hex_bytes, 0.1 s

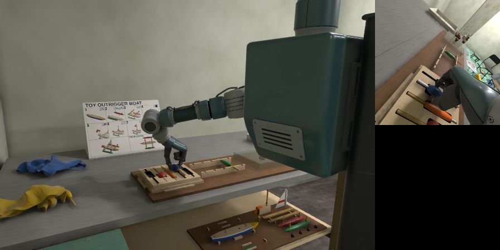R -47 368 997, -1 100 2, 88 0 47, 11, tips 16 28 124, 15 64 126, 7 44 66, -10 41 59, -22 40 54. Base. Camera 422, 0 20 98, 100 -1 0

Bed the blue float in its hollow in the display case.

7F78027FF7FE807800FFF800800800800800800800800800800800800800800800800800800
